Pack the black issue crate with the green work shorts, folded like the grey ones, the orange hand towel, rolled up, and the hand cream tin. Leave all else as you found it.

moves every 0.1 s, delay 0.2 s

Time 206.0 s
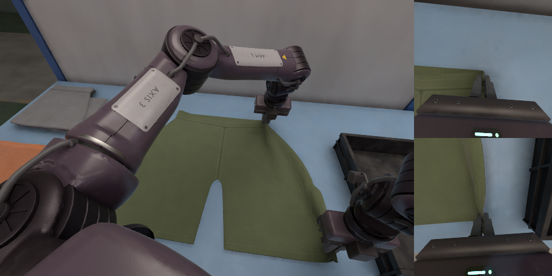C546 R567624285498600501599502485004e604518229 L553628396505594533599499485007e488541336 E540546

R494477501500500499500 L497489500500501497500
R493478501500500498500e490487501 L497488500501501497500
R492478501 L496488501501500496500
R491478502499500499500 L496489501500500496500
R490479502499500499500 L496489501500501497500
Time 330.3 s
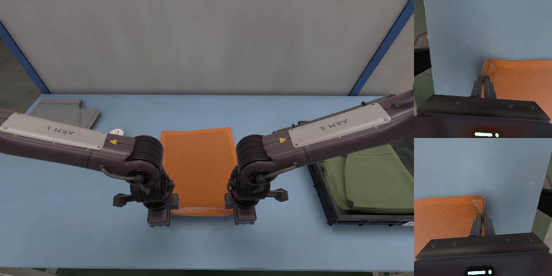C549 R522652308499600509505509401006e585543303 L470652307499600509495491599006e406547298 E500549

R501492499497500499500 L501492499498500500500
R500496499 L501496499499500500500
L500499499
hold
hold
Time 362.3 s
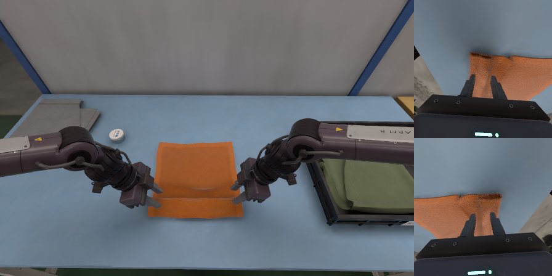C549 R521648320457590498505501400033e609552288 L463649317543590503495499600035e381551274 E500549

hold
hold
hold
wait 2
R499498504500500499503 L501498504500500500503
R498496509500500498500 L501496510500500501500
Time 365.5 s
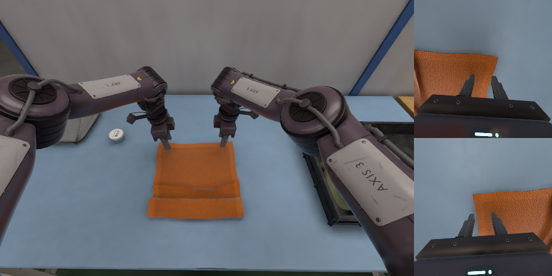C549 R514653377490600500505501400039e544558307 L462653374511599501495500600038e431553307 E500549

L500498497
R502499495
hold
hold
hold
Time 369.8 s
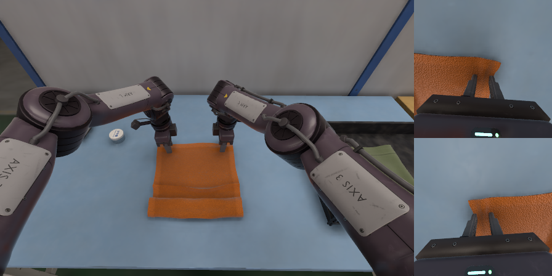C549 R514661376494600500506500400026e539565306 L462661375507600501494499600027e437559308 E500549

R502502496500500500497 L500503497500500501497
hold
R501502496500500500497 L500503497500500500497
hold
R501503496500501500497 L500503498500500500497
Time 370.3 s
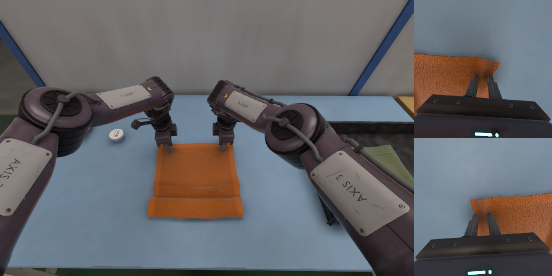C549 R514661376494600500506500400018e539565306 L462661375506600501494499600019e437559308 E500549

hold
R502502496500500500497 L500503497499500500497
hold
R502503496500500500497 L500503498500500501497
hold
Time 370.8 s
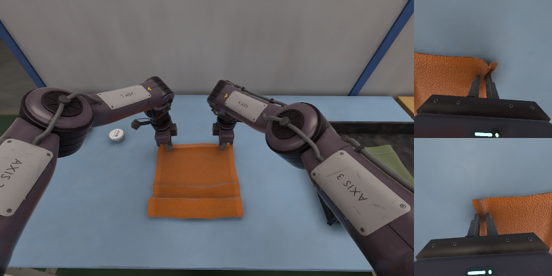C549 R514661376494600500506500400013e539565306 L462661375507600500494500600013e438559308 E500549

R502502496500500500497 L500503497500501500497
hold
R502502497500500500497 L499503497500500500497
hold
hold
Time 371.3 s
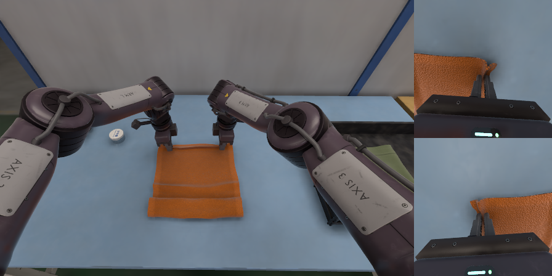C549 R514661376494600500506501400004e540564306 L462661375507600501494500600004e438559308 E500549

hold
L500504497
R502502496499501500508 L500504497500500501508
hold
R502503496500500500500
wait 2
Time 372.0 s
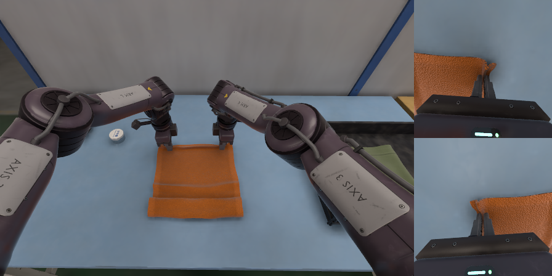C549 R514661376494600500505500400004e539565306 L462661375506600501494499600004e438559308 E500549

hold
hold
hold
hold
hold
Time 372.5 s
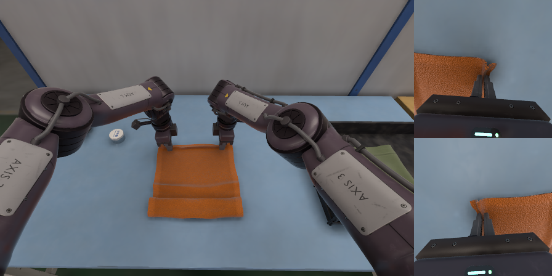C549 R514661376493600500506500400005e540565306 L462661375506600501494499600005e438559308 E500549

R502500497 L499501498
R502497497 L499498498
R502493498502501499500 L499494499501500500500
R502488498 L499489499503500500500
R502483498503500500500 L499484499503500501500
R502481498503500500500 L499481499503500501500
R503480500503500500500 L499481500503501501500
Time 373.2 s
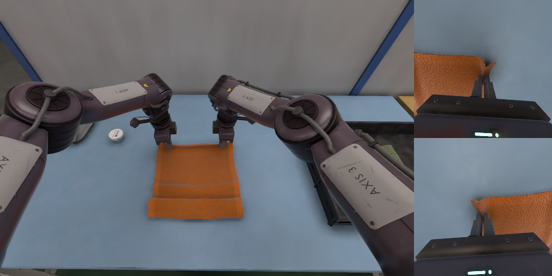C549 R514658376494600502505502400005e543561306 L462657374506600503494497600005e435556307 E500549

R502481501503500499500 L499482501503500501500
R502481502503501499500 L499482503503500501500
R502482503504501499500 L498482503503500502500
R502482503504500499500 L499481503503500502500
R502482503503500498500 L499482503503500502500
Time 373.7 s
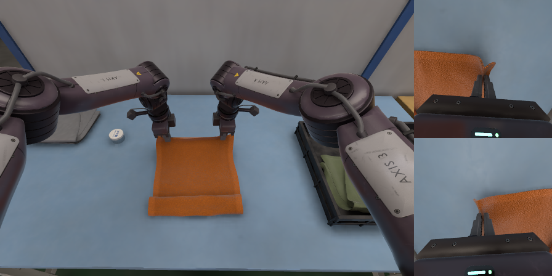C549 R514647378495600508505509400005e550553308 L462648376505599509495491599005e430550306 E500549

R502481504503500498500 L499482504504500502500
R501482505503500498500 L499482504504500502500
R501482505504501498500 L499482505503499502500
R501483505504501499500 L499483505503499502500
R502485505503500499500 L500485504503500502500
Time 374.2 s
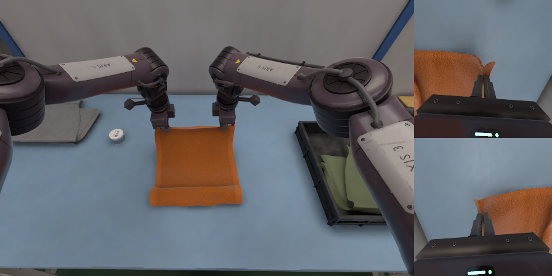C549 R514637382497599514505515401005e552547308 L461638379502599515495485599005e428544305 E500549

R502488504502500499500 L500488503502500502500
R501491503502500499500 L500491503
R501493501 L499493502501500501500
R501496499
hold
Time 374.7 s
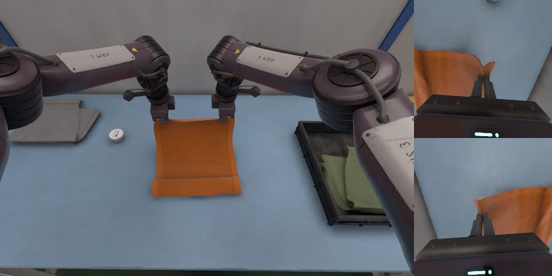C549 R514631385499598519505519402005e551543308 L461631382499598518495481598005e429541305 E500549

hold
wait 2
R502498496 L500498496
R502496493499500499500 L501496493499500500500
R502494489498500499500 L501493490498500500500
R501493487497500500500 L500491488497500500500e502494499
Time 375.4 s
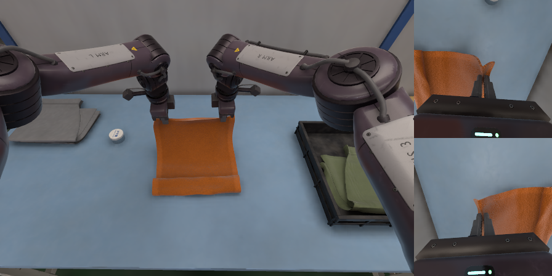C549 R514630385499598519505519402005e551543308 L461631382499598519495481598005e428540305 E500549

R502491485496501500500 L501490485497500500500e502492499
R503489483496501499500 L501489483496499500500
R503487479495500499500 L501487480495499500500
R502486477495500500500 L501485478495500500500
R502485476495500500500e505488498 L501484476495500501500
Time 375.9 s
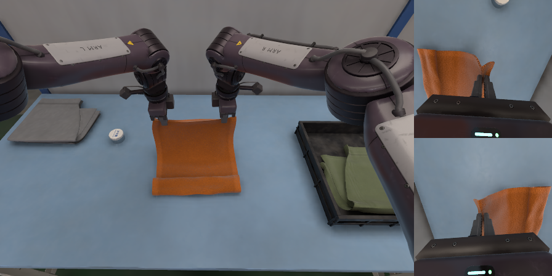C549 R514626379500599513505513401005e554539307 L462626376500599514494486599005e426536303 E500549

R502483475495500500500e504486497 L501483475495500500500
R502483474495500499500e504486496 L501483475495500500500
R502485473495500499500e505485495 L501485474495500500500e497488495
R502487472496500500500e509484494 L501486472496500500500e495484493
R502489470e512483493 L502488470e490488492
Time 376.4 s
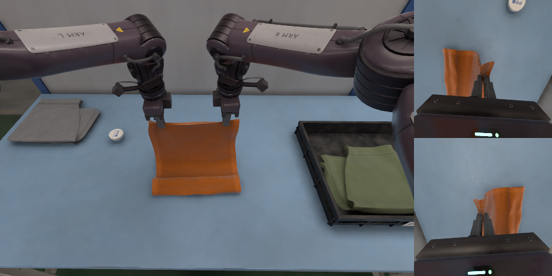C549 R515618366500600504505504400005e560531306 L462618364500600504494496600005e421530301 E500549

R503489467e516485492 L502489467e487490491
R503490464499500500500 L502490465e489486489
R503493465 L502493465e489488489
R502496467500500500500e514492493 L502495467
R502499471503500500500e512489491 L501498471502500500500
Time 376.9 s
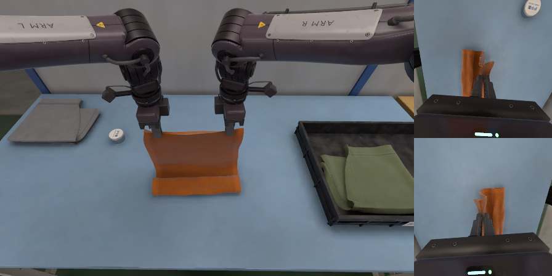C549 R516611350500600501505501400005e570522301 L464612347500600501494499600005e414522294 E500549

R502501474505500500500e513492492 L501501474505500500500
R501503476506500500500 L501503476507500501500
R501504477507500500500 L501504477507500501500
R502506478507500500500 L502506478507500500500
R502507479507500500500 L501507479507500500500
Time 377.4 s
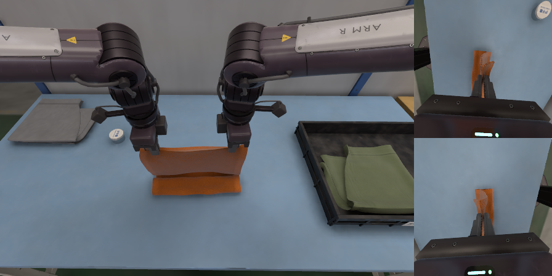C549 R517611335500600508505508400005e579518297 L464611332500600508494492599005e405520289 E500549

R501508479507500501500 L501508479507500501500
R501508479507500501500 L501508479507500501500
R502508479507500500500 L501508479507500501500
R502509479506500500500e497499500 L501509479506500500500
R502511479505500500500 L501511479505500500500e504502503
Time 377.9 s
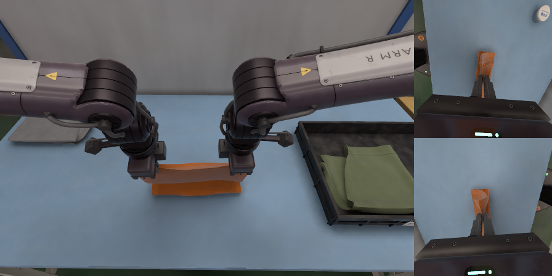C549 R517616324499598521505522402005e584519295 L465616321499598522494478597005e400522286 E500549

R501513479505500500500 L501513478505500501500e506501506
R502515478505500500500 L501515479505500501500e509503509
R502516479505500500500 L501517479505500501500
R502517480505500500500 L501517480505500500500
R502519481505500500500 L501518481505500500500e512520516
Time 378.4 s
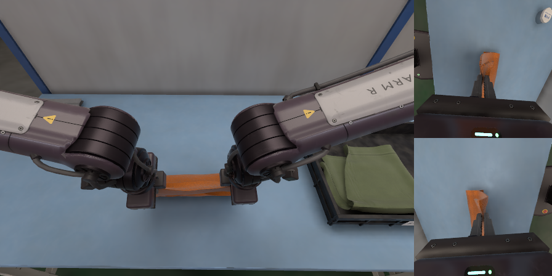C549 R518622313499595532505532405005e582519297 L466622310498595532494468595005e402523288 E500549

R501519482505500500500 L501519482505500501500e505546520
R501520483505500500500 L500520483504500501500e500564517
R501521484504500500500 L500521484504500500500e507548513
R501521485503500500500 L501521485504500500500e520520513
R502520487503500500500 L502520486503500500500e526504513
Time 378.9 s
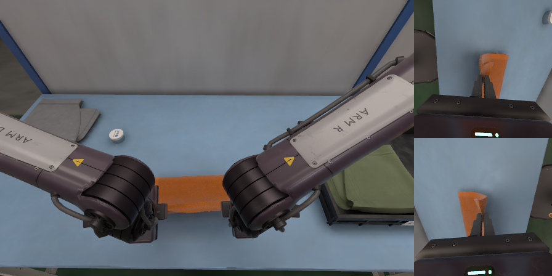C549 R518633303498591541505541409005e571525303 L466633300497592540495460592005e406541297 E500549

R502518489503500500500 L502518489503500501500e527501511
R502516491 L501516491e527499510
R501513493502500500500 L500514493501500500500e524498509
R501510495 L500510494501500500500e518497505
R500507496 L500506495501500500500e514498504
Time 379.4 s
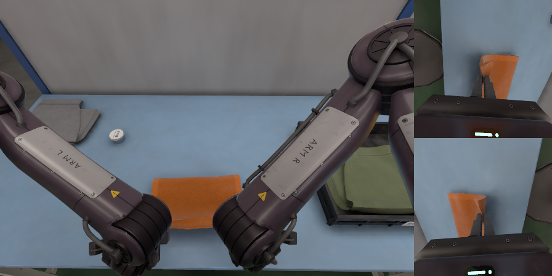C549 R519644297498589545505545411005e558535307 L467644294497589545495455589005e421547304 E500549

R500504496 L500503497e507501503
Le501500501
hold
hold
hold
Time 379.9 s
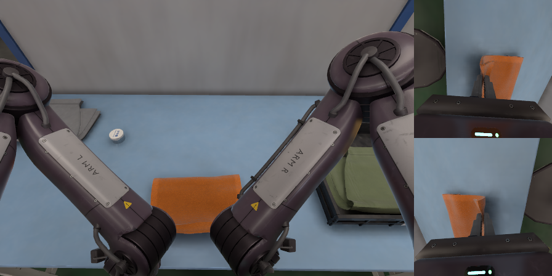C549 R519647295498589546505546411005e555538308 L467647293498589546495453588005e427546306 E500549

R501496501 L500496500
R501492502 L500493502499500500500
R500489503499500499500 L500490503498500500500
R500487505497500499500 L499487504498500500500
R500484507497500500500 L499484506497500501500
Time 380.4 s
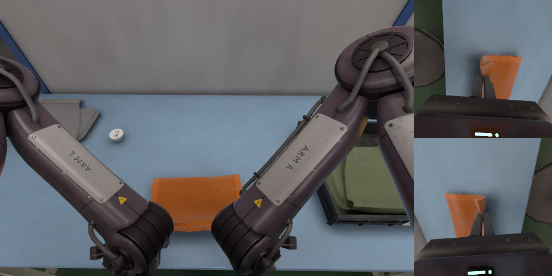C549 R519645296498589546505546411005e556537308 L467645294498589545495455589005e425544305 E500549

R501482508497500500500 L500481508496500501500
R501480511496501500500 L500479511496499500500
R500478513495501499500 L499478513496499500500
R499477515495500499500e526482488 L498477515495500500500
R499477517495500500500e524484487 L498477517494500500500
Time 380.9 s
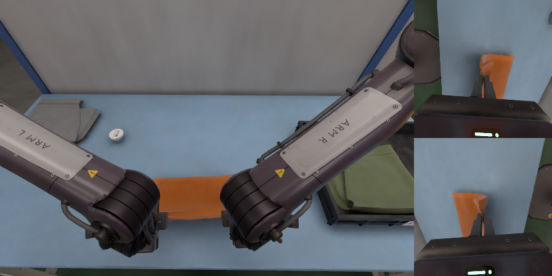C549 R519636302498592539505539408005e569528304 L466636299498592539494461592005e413535299 E500549

R500477518494500500500e523487487 L499478518494500500500
R500478520494500499500 L499478520494500500500
R500479522494500500500 L499479522494500500500
R500480523494500500500 L499480523494500500500
R500483523494500499500 L499483523494500500500
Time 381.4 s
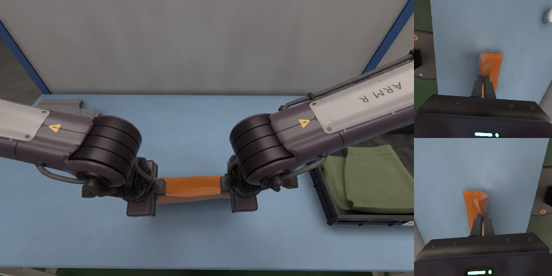C549 R518624312499596529505529404005e581520298 L465624309498596528494472596005e401528290 E500549

R499485523494500499500 L499485523494500500500
R499487523494500499500 L498488523494499500500e506494501
R499489523493501500500 L498489523493499500500e511488502
R500490524493501500500 L499490524493500500500e515486504
R501491525493500499500 L499491525493500500500e516491507
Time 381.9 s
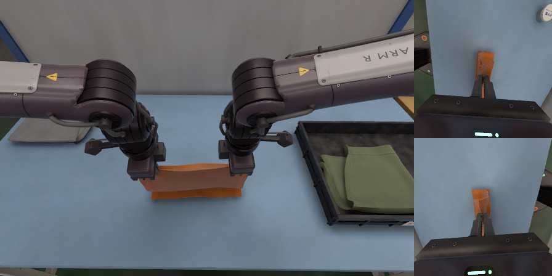C549 R517615326500599517506517402005e584518296 L465616322499599516494484598005e399525287 E500549

R500493525493500499500 L499492525493500500500
R499495526493500500500 L498494526493500500500
R499497529495500500500e477501508 L498498529495500500500
R499499532497500499500 L498500532497500500500
R499503536 L498504535
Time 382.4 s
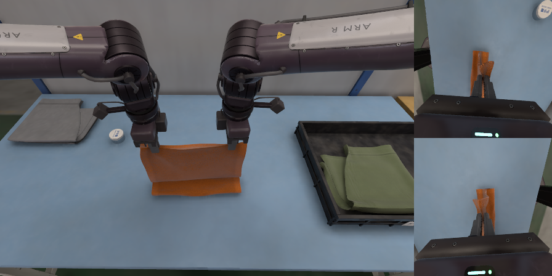C549 R516611340500600503505503400005e577519298 L464612337500600502494498600005e407521290 E500549

R499508538 L498508537500500501500
R500510536501500500500 L498510536501500501500
R500511533503500500500 L498511534502500501500
R500514529505500500500 L499514530505500501500
R500516526507500500500 L498517526507500501500
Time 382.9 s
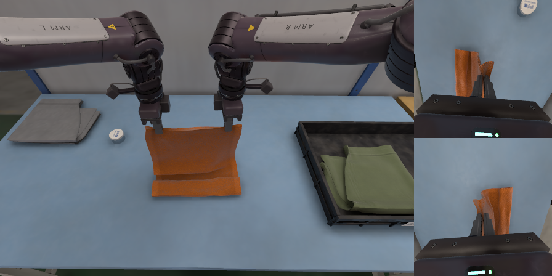C549 R515615360500600501505501400005e563523303 L463616357500600500494500600005e419524297 E500549

R500518524508500500500 L498519523507500500500
R500520522507500500500 L498520522508500500500
R500522521508500500500 L499521521508500501500
R500521520509500500500 L499521520508499501500
R501520519509501500500 L499521518509499501500
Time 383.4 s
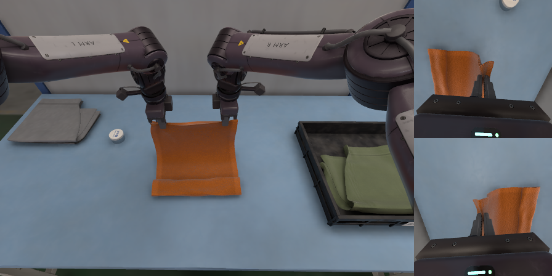C549 R514625375500599512506512401005e556532306 L462626372500599512494488599005e424531302 E500549

R501520518510501501500 L499520517511500501500
R500520516511500501500e503523504 L498520516511500501500
R500520515511500500500e502527504 L498520515511500501500
R501521516511500500500e500522502 L499521515511500501500
R501521516511500501500e499520501 L499521515510499501500
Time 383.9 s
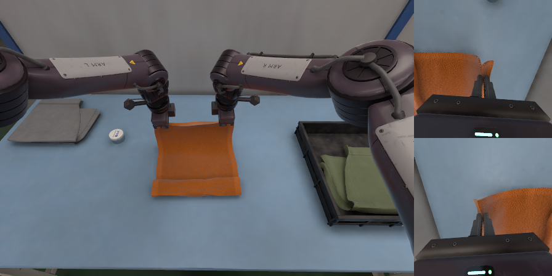C549 R514637385499596529505529404005e556541308 L461637382498596528495472596005e425539304 E500549

R501519514509501501500 L499520514509499500500
R501518513508501500500 L499518514509500500500
R500516512508500500500 L498516512508500501500e503522503
R500515510507500500500e494521499 L499516509507500501500
R501513508506500500500 L499513507506499500500
